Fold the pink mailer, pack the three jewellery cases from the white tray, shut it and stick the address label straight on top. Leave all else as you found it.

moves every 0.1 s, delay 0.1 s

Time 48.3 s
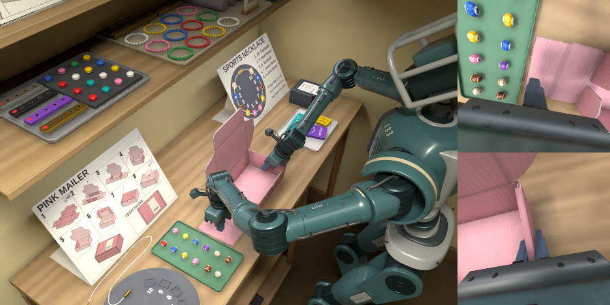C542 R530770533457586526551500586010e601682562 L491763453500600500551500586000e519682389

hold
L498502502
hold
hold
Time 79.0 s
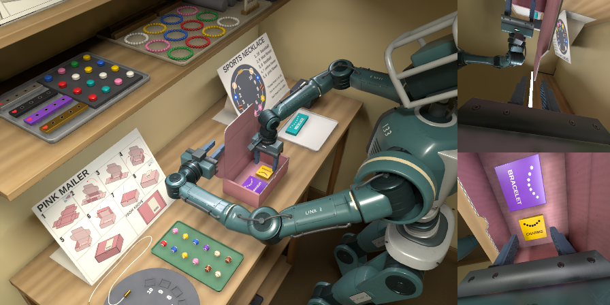C542 R531756526500600500416500554065e595676557 L489710497554499584416500554028e521702409

R517461519
R533477536
R540490548500499500500e545487537
R540500551e545493532
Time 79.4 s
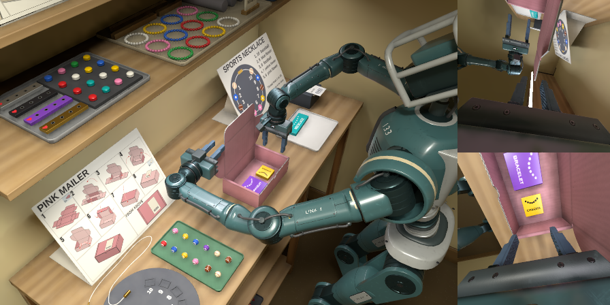C542 R543744540500600500416500554065e609667569 L489710497554500584416500554028e521702409

R535506553e544500527
R531509556499499499500e541504522
R527512557e534505516
R525514558500499500500
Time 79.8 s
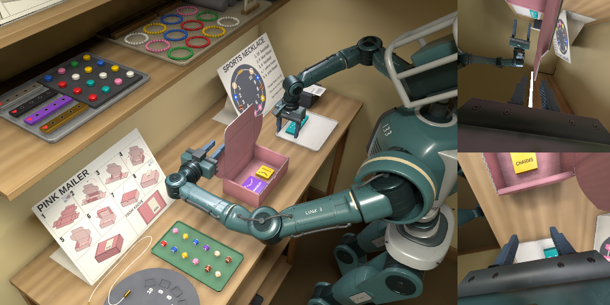C542 R557748564500600499415501552065e626668579 L489710497554500584416500554028e521703409

R523514557
R523514558500499500497
R523514558e519508505
R522515555e514506504
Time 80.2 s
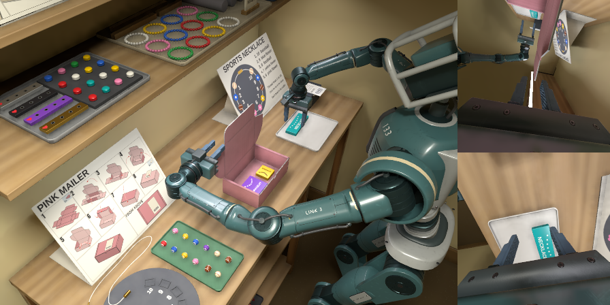C542 R567754589500600499414501551062e637672583 L489710497554500584416500554028e521703409

R518517544501499500500
R512519530
R506513515
hold
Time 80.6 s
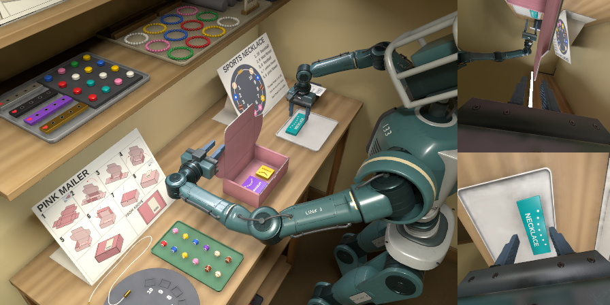C542 R573761603500600499414501550062e639676583 L489710497554500584416500554028e521703409

hold
R500499500
R500502500500500500503
R500512500500499500500
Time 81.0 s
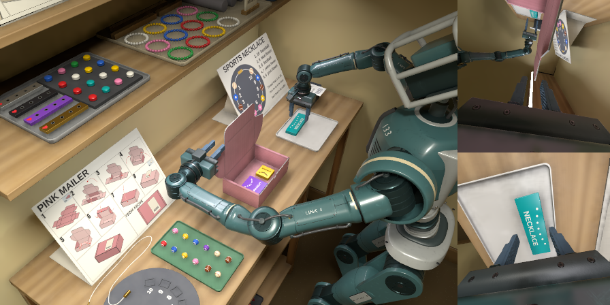C542 R573761603500600500414500550065e639676583 L489710497554500584416500554028e521703409

R500522500
R500524500500499500500
R500519500
R500511500
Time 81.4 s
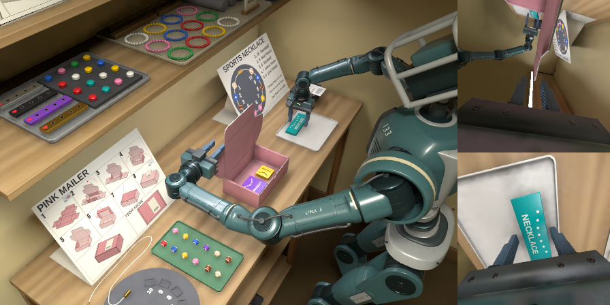C542 R573770603500600500413500549065e637681582 L489710497554500584416500554028e521703409

hold
hold
R500499500500500500482
hold
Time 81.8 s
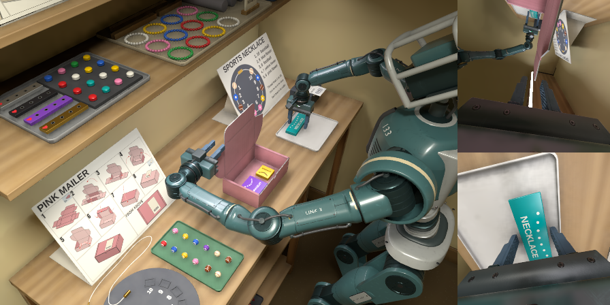C542 R573771603500600500413500549062e636682582 L489710497554500584416500554028e521703409

hold
hold
R501499500
R501488500
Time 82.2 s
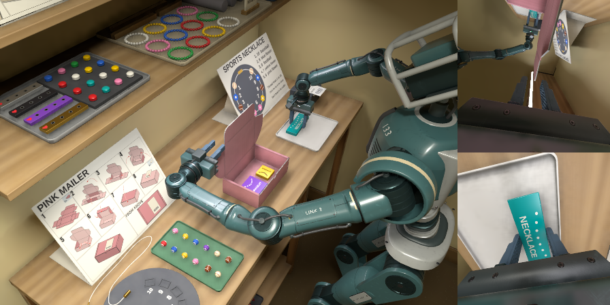C542 R573771603500600500413500549049e636682582 L489710497554500584416500554028e521703409

R500476500500500500497
R499471500e505484503
R500473500e504483502
R500482500e504490501
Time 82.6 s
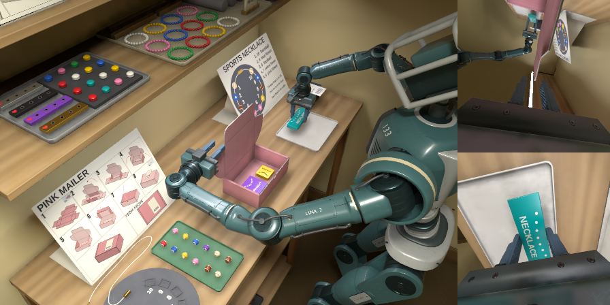C542 R573760603500600500413500549049e639676583 L489710497554500584416500554028e521703409

R500493500
hold
hold
hold
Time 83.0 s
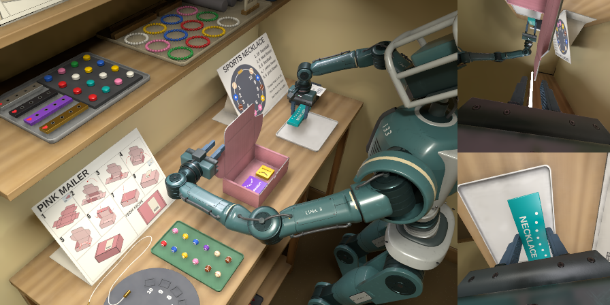C542 R573758603500600500413500549049e640675583 L489710497554500584416500554028e521703409

hold
R487490477
R475480455500501500500
R469475444
R470476445500501500500e475485493
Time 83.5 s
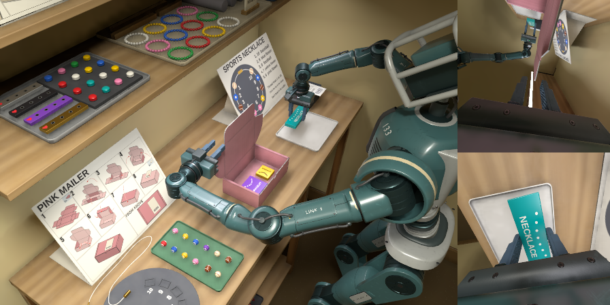C542 R566753591500600500413500550049e635672582 L489710497554500584416500554028e521703409

R470479445500501500500
R470482445500501500500
R469489443500501500500
R469496442e461496481
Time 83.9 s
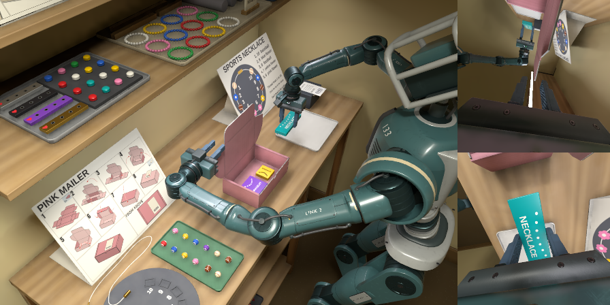C542 R553745567500600500414500551049e622668577 L489710497554500584416500554028e521703409

R469499443500501500500e459497477
R468499444500501500500e458501473
R468500441499501500500e458504469
R469501443e461503466
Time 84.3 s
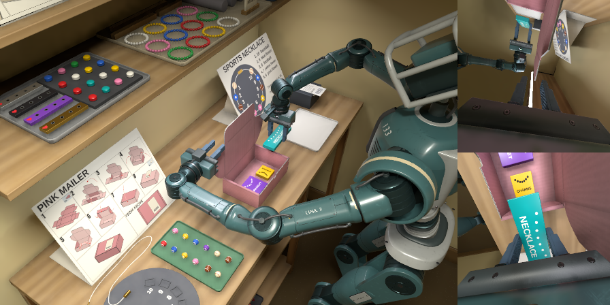C542 R539744542500600500415500552049e604667566 L489710497554500584416500554028e521703409

R469504443500501500500
R471511447
R480532464500501501500
R491551485e488529481
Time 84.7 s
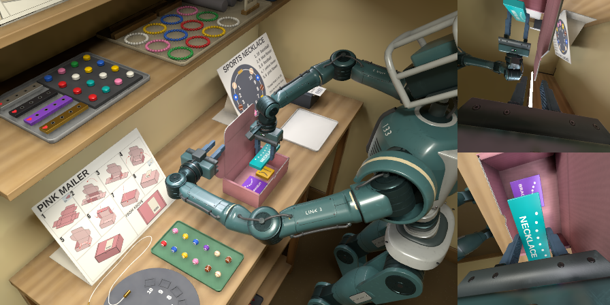C542 R527748518501600500415501553049e590673550 L489710497554499584416500554028e521703409

R498552497
R500538501500500500512
R501520501
hold
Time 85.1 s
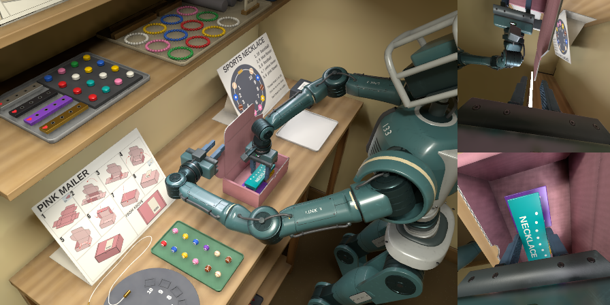C542 R525767516501600500416501554055e588683546 L489710497554500584416500554028e521702409

hold
hold
hold
R499482500
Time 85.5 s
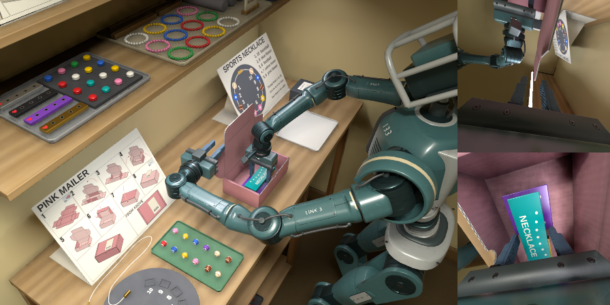C542 R526767516500600500416500554061e588683546 L489710497554500584416500554028e521703409

R499464500
R500455500e504471509
R503458503499500500493
R512460517496500502500
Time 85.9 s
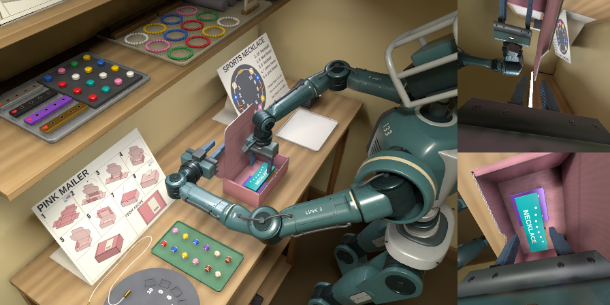C542 R526750517500600500416500554061e590673550 L489710497554499584416500554028e521702409

R524463531493500504487
R530466539491500506500e548482549
R530467539490500506494e552486544
R526466540490500506500e553490537
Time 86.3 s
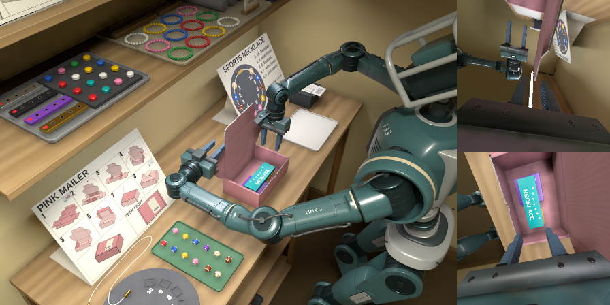C542 R537735532492599488416500554042e609665569 L489710497554500584416500554028e521703409

R520467543490500506493e549495529
R503472546490500506500e531502517
R484478549490500506494e510506506
R472483549490500505500
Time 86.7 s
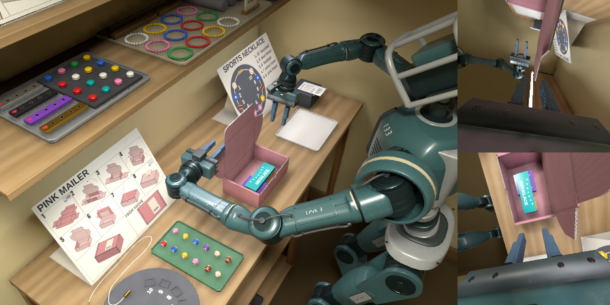C542 R539722551483595473416500554028e623665577 L489710497554500584416500554028e521703409

R469485545491500505500
R480492527495500504500
hold
hold
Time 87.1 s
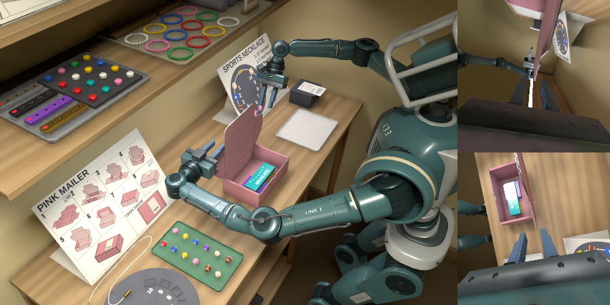C542 R531718564478591465416500554028e618668575 L489710497554500584416500554028e521703409

hold
hold
hold
R497511496 L506500512
R495522492 L513500524e505511511
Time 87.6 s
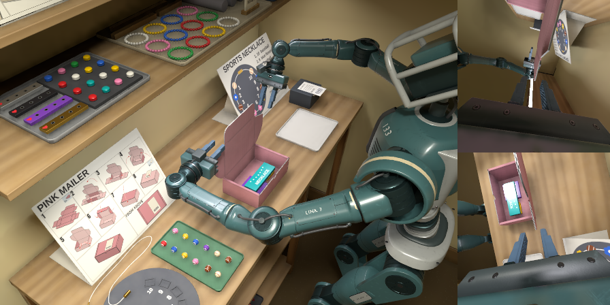C542 R530719564477591466416500554028e618669575 L489710498554500584416500554028e521703410

R494528490 L515500530e507515516
R494526491500500500472 L514500528500500500472e507514517
R496516494 L509500517e504508511
R499505498
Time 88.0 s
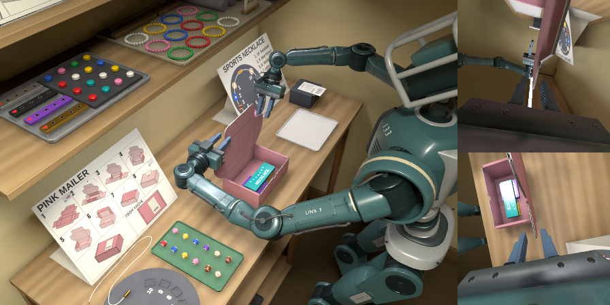C542 R528730560478591466416500554020e615673574 L495710509555499584416500555019e524708416

hold
L500500500
R500500500
L500500500502499503500
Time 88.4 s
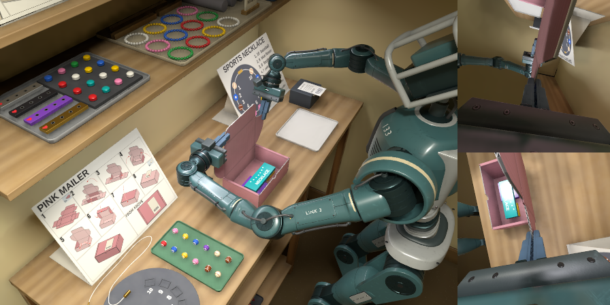C542 R528730560478591466416500554002e615673574 L496710510555500584416500555002e524708416

R501500499 L506501496510499516500
R502500498 L512503492520499531500
L514506491524500539500
L512508492525500540500
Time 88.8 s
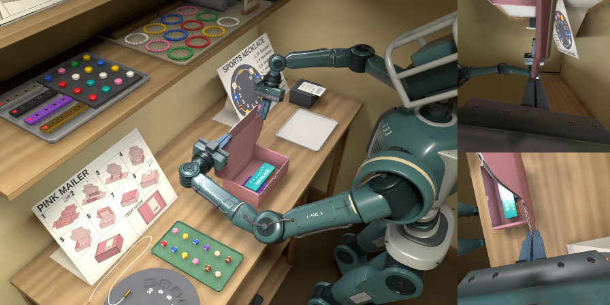C542 R528730559477591466416499554002e616673574 L499711507554499584421465551002e526713411

L510510494525500540500
L509512495525499540500e508512492
L507514496526499541500
L504515497526500541500
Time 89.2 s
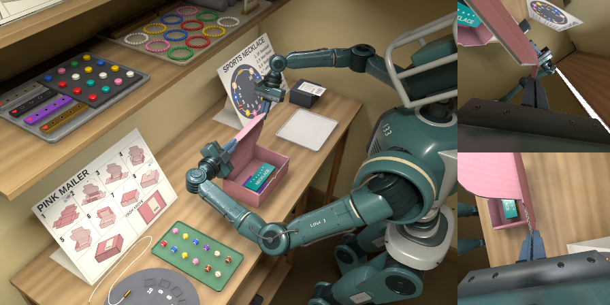C542 R528730559477591466416499554002e616673574 L504715505554500584458413527002e530719408

L502516499525500540500
L500516501525499540500
L498516502526499540500
L495515503526499540500
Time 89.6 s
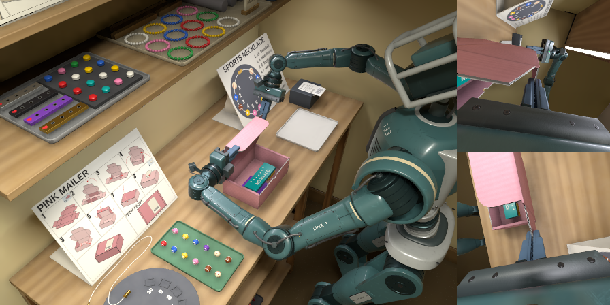C542 R528730559477591466416499554002e616673574 L504721504555500584516402490002e533723412

L493514505526499540500e501501511
L493511505522499534518e500499510
L499501501503499504500e501500500
L504492494483499476514
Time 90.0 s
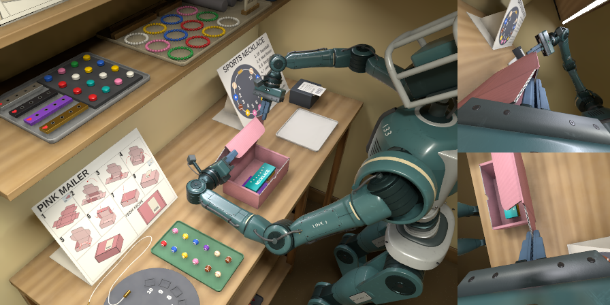C542 R528730559478591466416500554002e616673574 L502726505555500584559429462011e533723415

L496491480481502484500
L484493468488507507500
L483494468492512524500
L489492476492515531503
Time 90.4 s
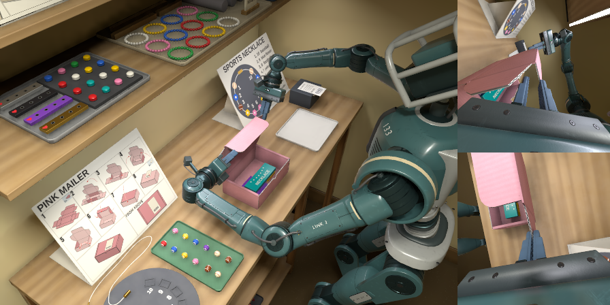C542 R528730559478591466416500554002e616673574 L499723496559514579551417477021e528715411

L492492481492515533500
L491492483492515534500
L489495488491516534500
L487496494491516534503
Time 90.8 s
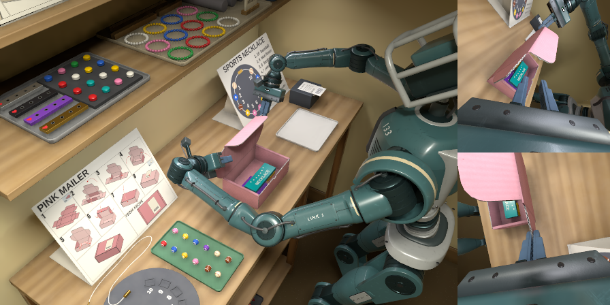C542 R528730559478591466416500554002e616673574 L495720488559552562579447470024e521703410

L485498501492515533500
L483501505492515533500
L483507510492514532500
L486510512493513528500e498489506
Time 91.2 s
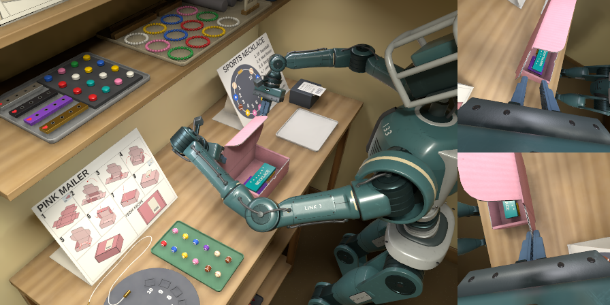C542 R528730559478591466416500554002e616673574 L488719489536584541588485454027e518694415

L492508508496508517500
hold
hold
hold
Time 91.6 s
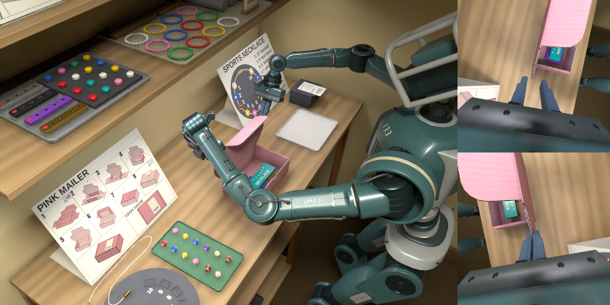C542 R528730559478591466416500554002e616673574 L485722491521592534584501446027e518692416

L503517508500501500500
L505531513500502500474
R500500500 L505525511
hold
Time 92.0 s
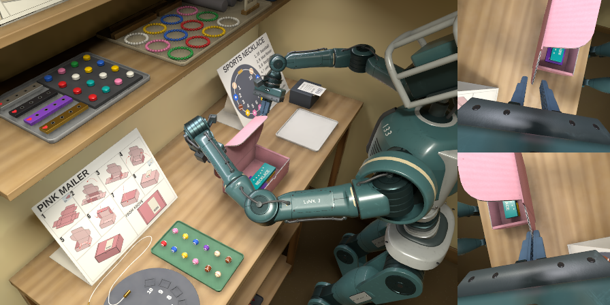C542 R528730559478591466416500554002e616673574 L486730495522592534583500444020e519696418

L500500500
hold
hold
R501500499500502500500 L501500499500498500500
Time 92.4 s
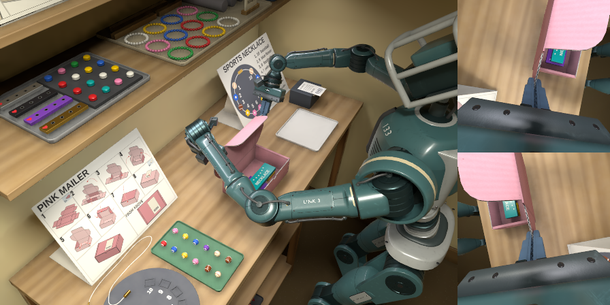C542 R528730559477591466416500554002e616673574 L487731495522592534583500444002e519696418

R508501494501516500500e519491509 L507500496501485501500
R515501488502532502500e533484516 L513501493502470503500
R517502484501537503500e533484514 L518501493503464503500
R513502484500536502500 L518502495503464502500
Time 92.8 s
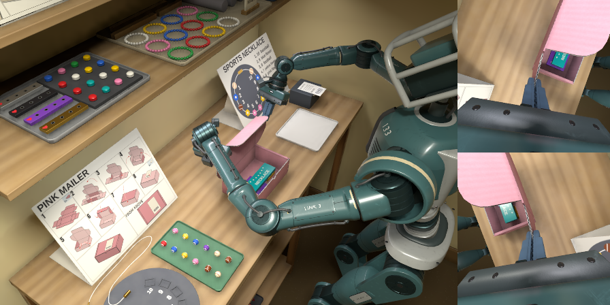C542 R532730556465591476436496577002e627668579 L490731493509591540595504470002e521702406

R509503484500536502500 L517502497504465501500
R508503484499535502500 L517502499504465501500
R506504483499535502500e494501498 L517503501504465501500
R504504483499537503500e485507495 L517503504505464501500
